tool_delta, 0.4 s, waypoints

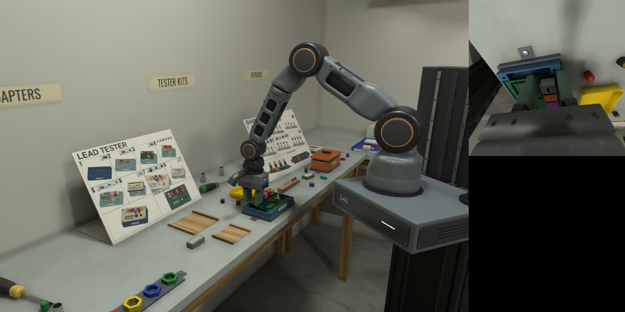R 64 488 1135, 0 100 0, -81 0 58, 35. Base. Camera 540, 0 28 96, 100 1 0

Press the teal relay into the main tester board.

R434491469500500502500 B500500500
